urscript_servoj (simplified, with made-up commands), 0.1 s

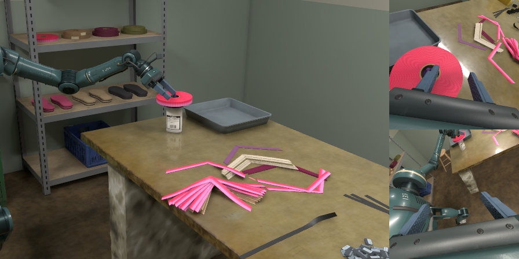R joints 82 35 -37 101 -55 90 -6, 375 -62 407, -20 81 -55, 96 5 -28, 110. L joints 11 62 35 69 -138 66 1, 419 796 179, 60 49 -63, 64 -77 1, 62. Torso joints 294. Camera 1896 -177 705, -75 56 -36, 59 81 3
right: servoj([1.4305, 0.6190, -0.6520, 1.7593, -0.9553, 1.5624, -0.1097])
right: rq_move(0)
left: servoj([0.1860, 1.0847, 0.6193, 1.2060, -2.4046, 1.1465, 0.0110])
left: rq_move(111)
set_torso([0.294])

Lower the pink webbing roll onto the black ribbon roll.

right: servoj([1.4295, 0.6195, -0.6519, 1.7609, -0.9556, 1.5617, -0.1097])
left: servoj([0.1314, 1.0788, 0.7305, 1.3096, -2.4165, 1.2399, 0.0168])
